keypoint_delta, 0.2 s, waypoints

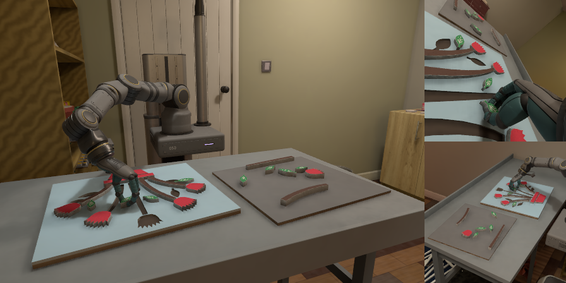R -221 301 615, 0 100 0, 94 0 -35, 14, tips 13 26 104, 18 52 105, 3 53 105. Base. Camera 329, 0 24 97, 100 2 0

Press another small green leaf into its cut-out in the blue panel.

R503497499494500502502500498t500499500i500502500m500502500 B500499500
